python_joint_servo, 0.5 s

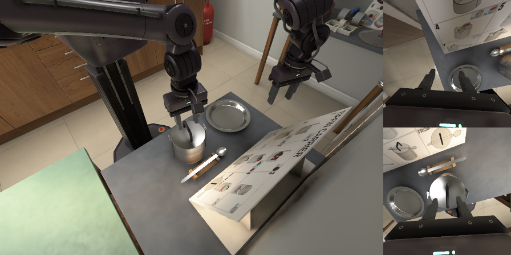R joints 112 15 -113 98 -70 18 13, 460 -22 170, 0 1 -100, -34 -94 -1, 46. L joints 111 25 -128 63 -72 30 -81, 619 256 180, 0 0 -100, -47 -88 0, 58. Torso joints 735. Camera 734 -273 612, -44 43 -78, 72 69 -3
right.servo_j([1.950, 0.253, -1.968, 1.714, -1.215, 0.317, 0.226])
right.gripper.move(0.046)
left.servo_j([1.934, 0.434, -2.241, 1.096, -1.253, 0.516, -1.421])
left.gripper.move(0.058)
torso.move(0.735)

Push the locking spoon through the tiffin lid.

right.servo_j([1.990, 0.166, -2.006, 1.566, -1.178, 0.412, -0.184])
